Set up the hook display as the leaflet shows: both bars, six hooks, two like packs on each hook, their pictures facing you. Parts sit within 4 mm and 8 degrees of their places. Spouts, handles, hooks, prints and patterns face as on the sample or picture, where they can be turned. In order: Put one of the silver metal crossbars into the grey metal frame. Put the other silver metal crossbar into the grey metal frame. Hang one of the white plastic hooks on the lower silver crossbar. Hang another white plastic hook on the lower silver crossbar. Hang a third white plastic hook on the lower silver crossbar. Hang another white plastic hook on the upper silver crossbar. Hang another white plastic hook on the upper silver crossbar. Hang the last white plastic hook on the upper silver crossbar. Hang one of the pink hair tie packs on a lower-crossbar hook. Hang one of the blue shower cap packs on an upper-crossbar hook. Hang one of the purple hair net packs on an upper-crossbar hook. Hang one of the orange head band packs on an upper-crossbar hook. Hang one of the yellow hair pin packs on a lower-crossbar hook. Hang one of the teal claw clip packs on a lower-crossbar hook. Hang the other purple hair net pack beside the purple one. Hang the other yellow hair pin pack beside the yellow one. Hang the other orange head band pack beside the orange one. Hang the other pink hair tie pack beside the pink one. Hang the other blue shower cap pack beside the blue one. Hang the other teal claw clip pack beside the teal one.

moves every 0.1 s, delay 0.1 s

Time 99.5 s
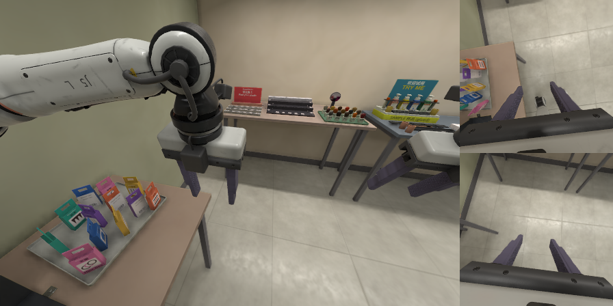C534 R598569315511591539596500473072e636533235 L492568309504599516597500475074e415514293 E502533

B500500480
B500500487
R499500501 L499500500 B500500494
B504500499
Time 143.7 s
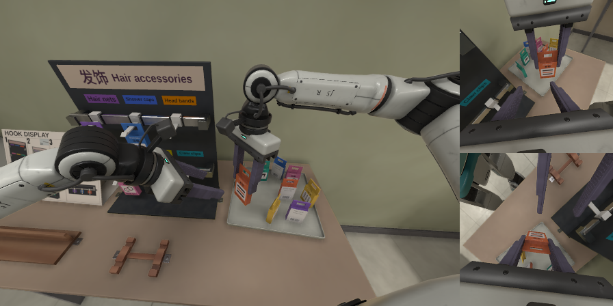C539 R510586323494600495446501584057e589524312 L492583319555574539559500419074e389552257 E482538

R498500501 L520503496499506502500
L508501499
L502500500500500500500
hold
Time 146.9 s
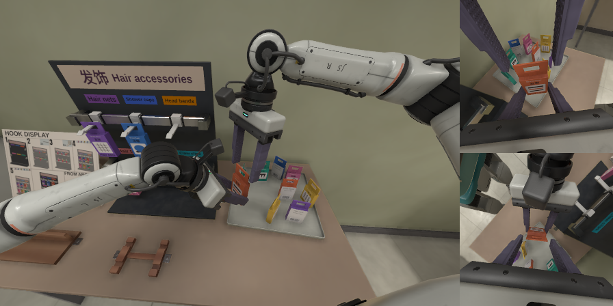C539 R512573325491599495449500586073e590519311 L508596323555576535554500416057e404558268 E482538

R536532510495505509500 L471486488501483499500
R542538511494506510500 L463483490502479499500
R546536513494507511500 L457480496502476498500
R549530515494507513500 L452478506502472498500
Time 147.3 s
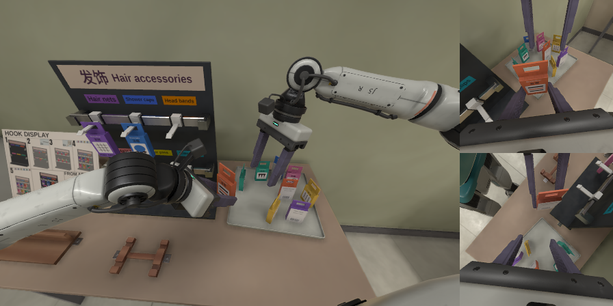C539 R527585329477597488456500590073e608530302 L496591319546574548572500431057e395557262 E482538

R552524516495507514500 L448476515502469499500e489485493
R554520517495508514500 L448475518502469500500e494483498
R554519517495508514500 L450476518503471500500e498487500
R554518517495507514500 L461482513503477500500e499489501
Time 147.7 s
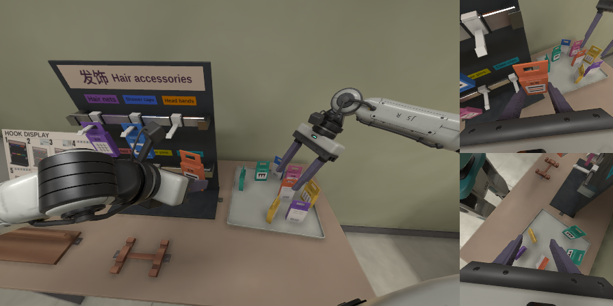C539 R550596336456588484466500594073e624538286 L474580323522572566595500469057e389552258 E482538

R553518517496507514500 L474489509502485500500
R547515515497507512500 L487495505501492500500
R538512513498506509500
R525508509499503506500
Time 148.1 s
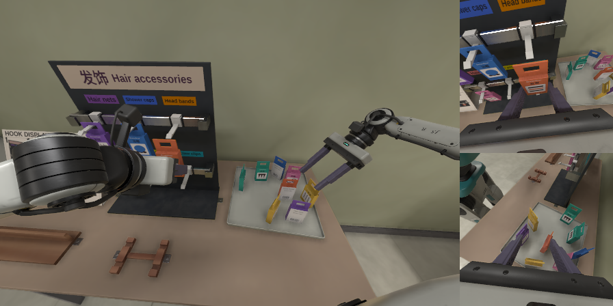C539 R573604343436575484477501597073e627541280 L461575327505569572600499493057e388549257 E482538

R514505505500502503500
R505502502500501501500
hold
hold
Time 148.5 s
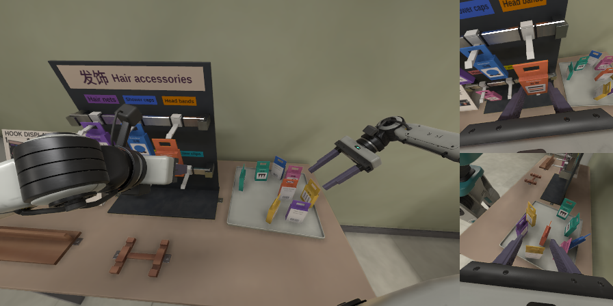C539 R581606346431571486481500598073e626543282 L461575328505569572600500493057e389548258 E482538

R500500500
hold
R500504500 L500499503
R500509500 L500498507
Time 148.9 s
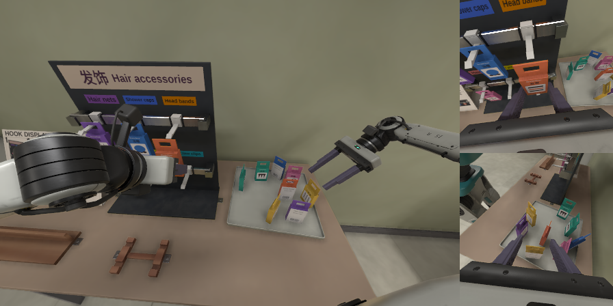C539 R581607346431571486481500598073e626543282 L461575328505569572600500493057e389548258 E482538

R500518500 L501497512
R499526500 L501496517
R499531501 L501496521
R500532500500499500500 L501496523
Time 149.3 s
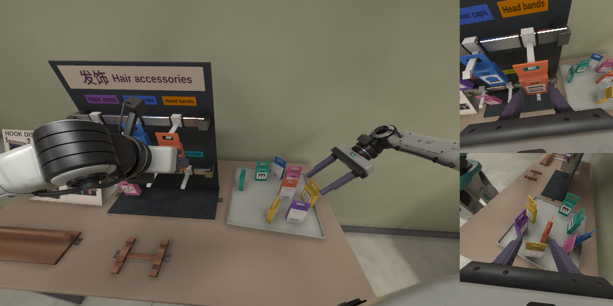C539 R581616346431571486481500598073e625544283 L462573334505570572600500493057e390548260 E482538

R500527500 L501497522
R499519500 L502498520
R500511500 L501500514
L500502507
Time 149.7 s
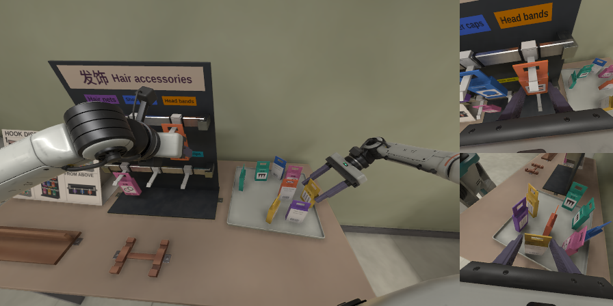C539 R580626346431571485480500598073e622548287 L462573343505570572600500493057e394547263 E482538

R500501500 L500503502
L500504500
hold
hold
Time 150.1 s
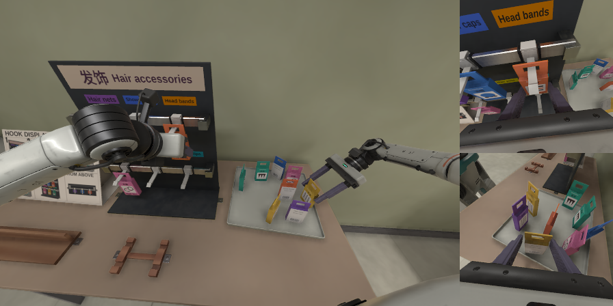C539 R580627346431571486480500598073e622549287 L462574344505569572600500493057e395548263 E482538

R500499500
hold
R500500500500500500479 L500500500500499500517
R500500500
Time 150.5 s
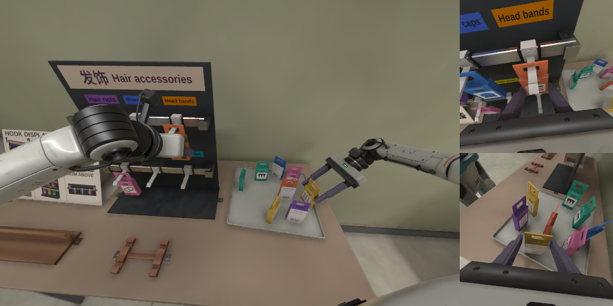C539 R580627346431571486480500598073e622549287 L462574344505569572600500494057e394548263 E482538

hold
hold
L500500500
hold
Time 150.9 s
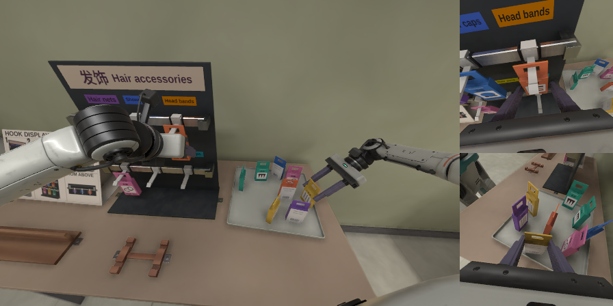C539 R580627346431571486480500598056e622549287 L462574344504569572600500494074e395548263 E482538

R500499500 L500500499
R500494500 L500499495
R500486500 L499497490
R500472500 L499494481500501500500
R500460500 L501492474
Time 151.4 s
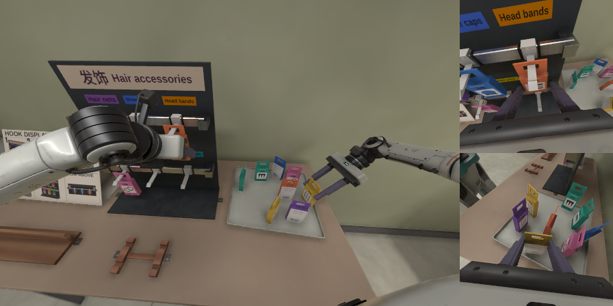C539 R580624346431571486480500598056e623548286 L462573342505569572600500494074e394548263 E482538

R500450500 L511495472498505501500
R498446499 L523502473495510501500
R490451497500497501500 L540510476492517501500
R480459493499494501500 L552516479490522502500e519499516
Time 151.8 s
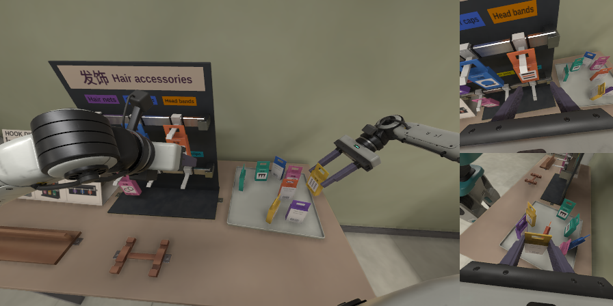C539 R580603346431571486480500598056e626542281 L467572330510571569599500486074e392547262 E482538

R465472489499491502500e496493507 L558520479490525504500e524499520
R453483485499487502500 L557520479490525504500
R444490482499485502500 L548517482492521504500
R440495481499484502500 L537513486494516503500
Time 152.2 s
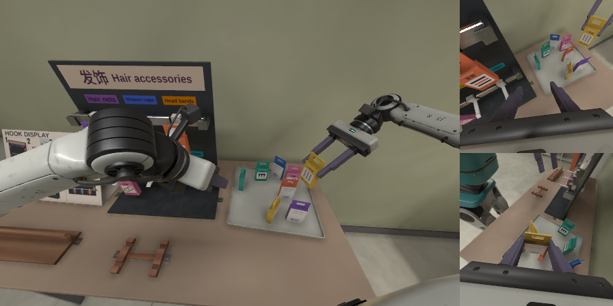C539 R566589341433570476467500594056e625539284 L492580321528582551587500452074e403547270 E482538

R439497480499484503500 L522507491496510502500
R439496480499484503500 L510503496498505501500
R439495480499484502500e471498531
R440495480498483502500e466497532
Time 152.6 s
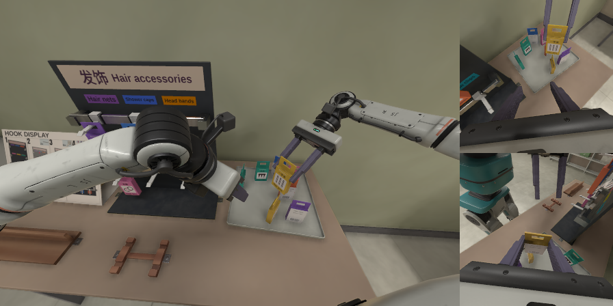C539 R539587332439567459444500583056e616540295 L503583316532586540578500437074e411547274 E482538

R444496482498485502500e464499530
R451497484499487502500e464500525 L500501500
R464497488500490501500
R477498493500494501500
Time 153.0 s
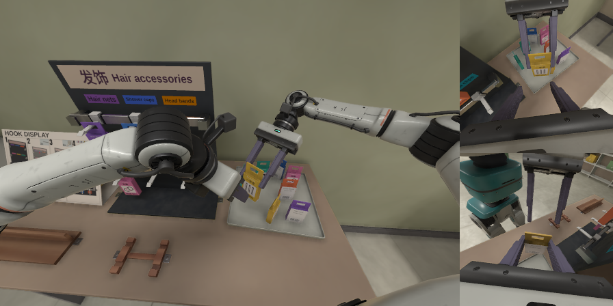C539 R514586324449565443426501567056e600539308 L503584316532586540578500437074e411547274 E482538

R489499497
R497500499
hold
hold
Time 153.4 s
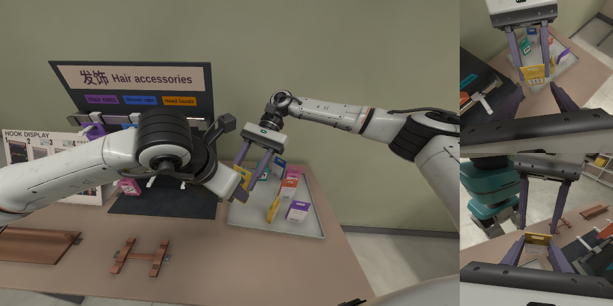C539 R507585322452565441422500563056e595539311 L503584316532586540578500437074e411547274 E482538

hold
L501503502
L503508504
L506515507
L507521509
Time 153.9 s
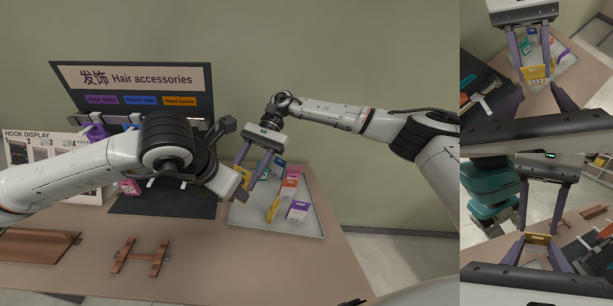C539 R507585322452565441422500563056e595539311 L503586317532586540578500437074e411548274 E482538

L508523511
L508522511
L506516508
L504510504500500500479
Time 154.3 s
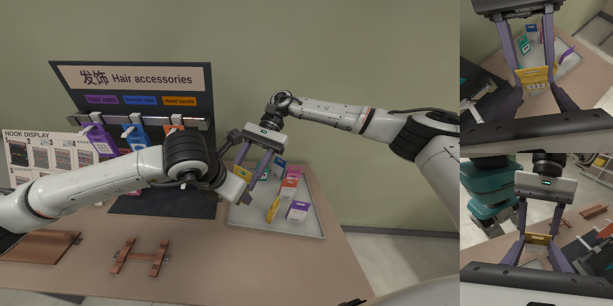C539 R507585322452565441422500563056e595539311 L507595322532586540578500437074e414553275 E482538

L502504502
hold
hold
hold
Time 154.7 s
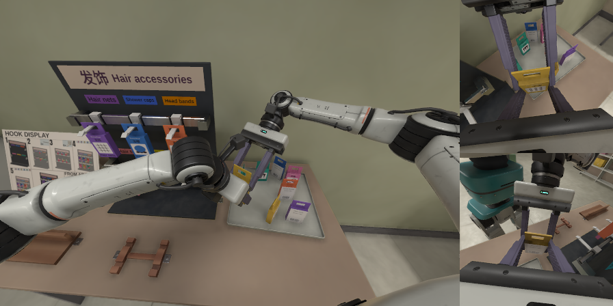C539 R507585322452565441422500563056e595539311 L508598323532586540578500437057e416554275 E482538

hold
R500500500500499500516
hold
hold
hold
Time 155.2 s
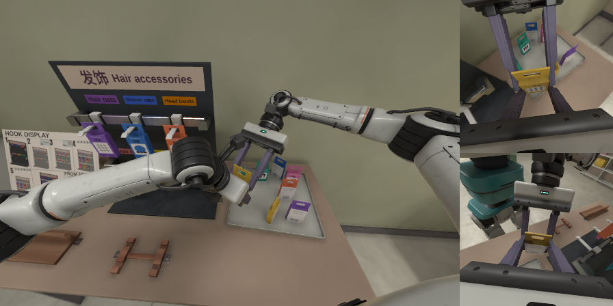C539 R507585322452565440422500563066e595539311 L508598323532586540578500438057e416554275 E482538

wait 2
R500499500
R503496504
R507490509
R513483517
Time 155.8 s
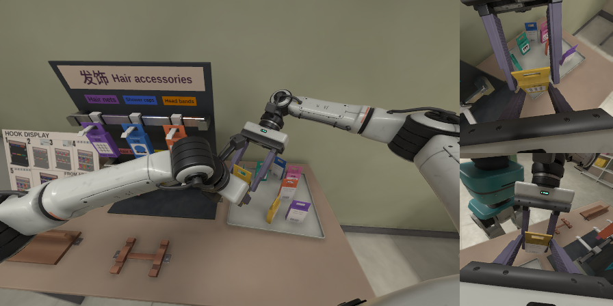C539 R508585323452565440422500562072e594539311 L508598323532586540578500437057e415554275 E482538

R518479524502499499500 L499501500
R516488527507497495500 L496502499
R511502528512495490500 L491503498501498500500
R506518529519492486500 L479507497501495499500
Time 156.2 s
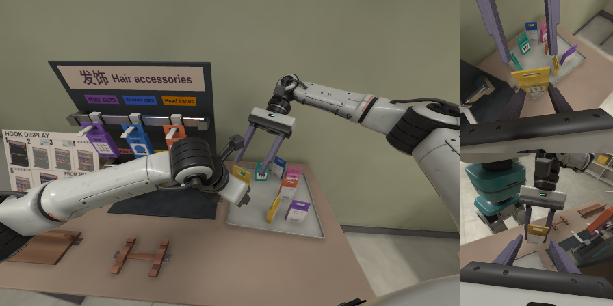C539 R514578332455569443421499561072e591535312 L507598323532586540578500437057e414554275 E482538

R503530532525489483500 L465512495501492499500
R501535535530488482500 L452517493501489499500
R499536537532487483500 L443520492502487499500
R499535538533487484500 L440521494502486499500
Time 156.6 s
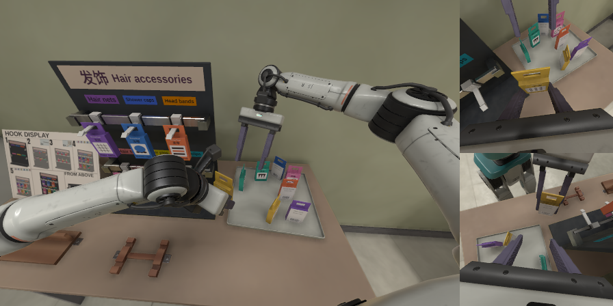C539 R517589346482593467412500548072e582530315 L492603321528585545585500447057e403558267 E482538

R499533538534488486460 L439522498502486499500
R498528535531489490500 L439522504502486500500
R497522529526490492500e497498500 L440521509502486500500e473502464
R498516520519493495500e497498500 L440521514502486499500e479500468
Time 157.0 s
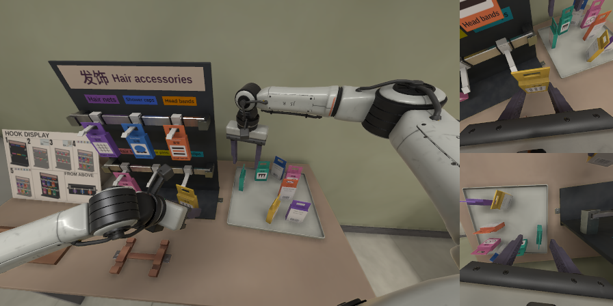C539 R516603363505599514405500531072e578528316 L465613320519583553594500467057e386564249 E482538

R498509512511496498500 L441521517502486499500e484501472
R499503505505498499500 L448518516502488500500
R500501501 L458515513502490501500
L472510509502493501500
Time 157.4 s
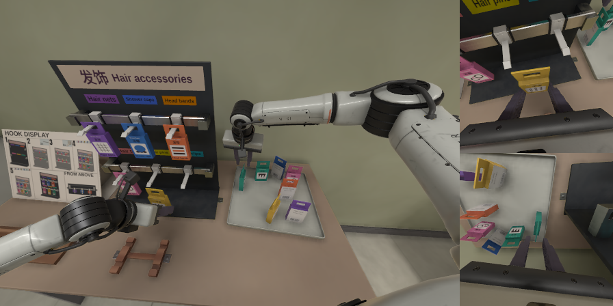C539 R515607369508594533403500524032e576527317 L440622326509581558599499486057e378563237 E482538

L485505504501496500500
L493502502
hold
hold
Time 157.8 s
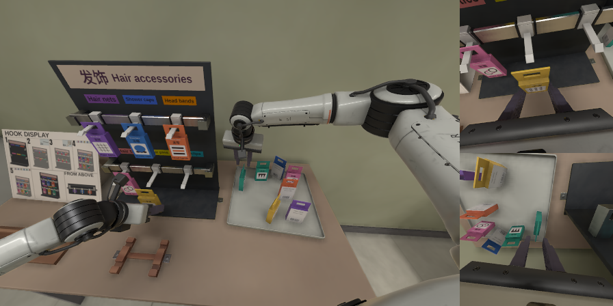C539 R515607369508594533403500524032e576527317 L431625329504580560600500493057e377564234 E482538

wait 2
R500504500 L501499503
R500510500 L502499507
R500519499 L502498512
R500526499500501500500 L501497517500499500500
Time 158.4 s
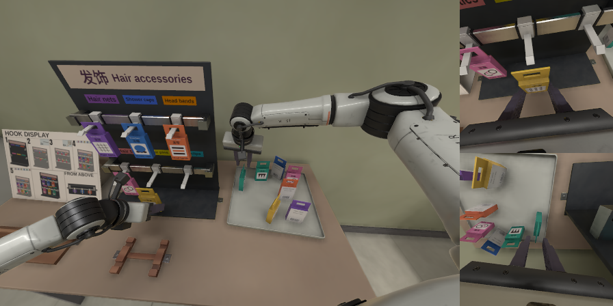C539 R515609369508594533403500524032e576528317 L432625331504580560600500493057e378564235 E482538

R500530500 L501496521
R500531500500501500500 L501496523
R500526500 L501497522
R500518499 L501498520
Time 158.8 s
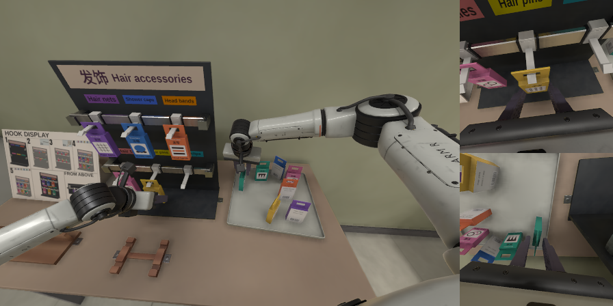C539 R515622369509594533403501525032e574535318 L432623339504580560600500494057e381565242 E482538

R500509500 L501500514
L501502507
L500504502
L500505500
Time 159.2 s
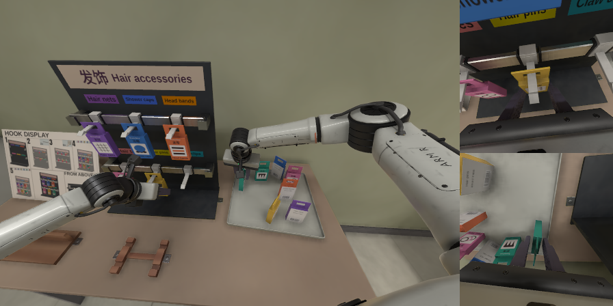C539 R515627369509594533403501525032e573537318 L433623346504580560600500494057e384565246 E482538

hold
hold
hold
R500500500500500500482 L500500500500500500517
hold
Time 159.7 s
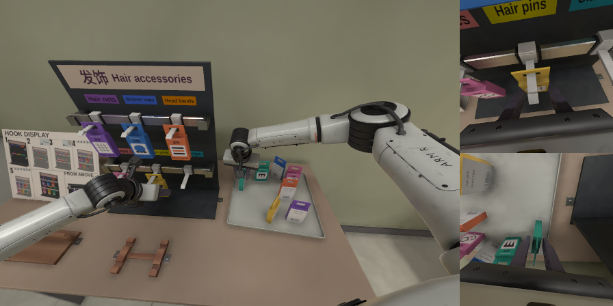C539 R515627369509594533403500525032e574537318 L433625346504580560600500494057e384566246 E482538

hold
hold
hold
hold
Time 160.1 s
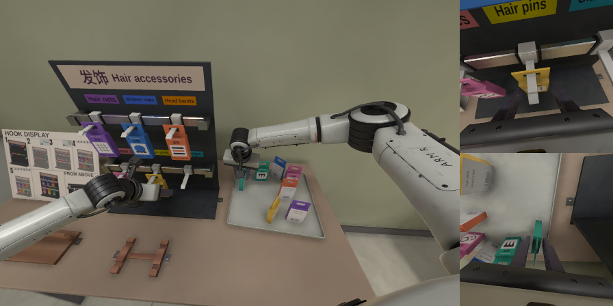C539 R515627369509594533403500525032e574537318 L433625346504580560600500494074e384566246 E482538

hold
hold
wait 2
R500497500 L499499497
R500491500 L499497493
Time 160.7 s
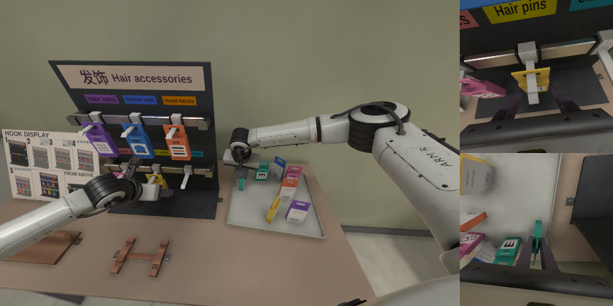C539 R515627369509594533403500525019e574537318 L433625346504580560600500494074e384566246 E482538

R500479500 L500494486e492493492
R500466499 L500490478500501500500e489491487
R500454500 L505485474500504500500
R500447500 L515481474499509500500
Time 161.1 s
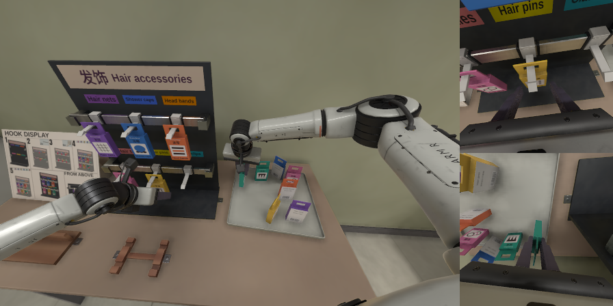C539 R515618369509594533403500525019e575533317 L432622340504580560600500493074e381563242 E482538

R500448498500497500500 L527475477499516500500
R499455495500492500500e508479494 L540470480499523500500
R497466492499484499500e512483493 L549467480499528500500
R495477487499475499500e516490493 L553464479499531500500
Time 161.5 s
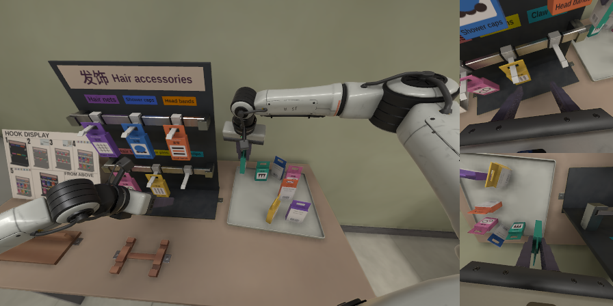C539 R515596368507594534402500519019e579523315 L444611329518580557595500470074e378558239 E482538

R494487483500468499500 L555463478499532500500
R494493481500464499500 L554463478499532500500
R493495480500462500500 L554463478499532501500
R493496479500462500500 L553463477499532501500
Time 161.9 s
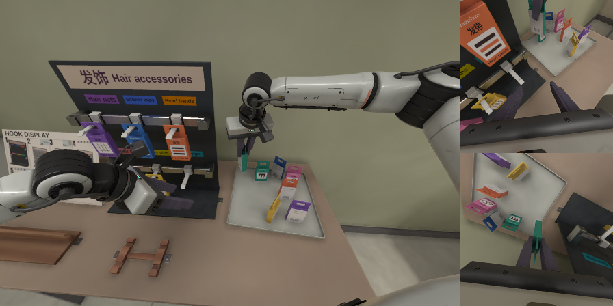C539 R513589361493594534404502473019e588521312 L468595319541581542571500429074e380551247 E482538

R494496478500462499500 L549465478499530500500
R494496477500462499500 L543469480500527500500
R494496477500461499500e512503494 L533477484500521500500
R494496477500461499500e510502495 L521485490500513500500
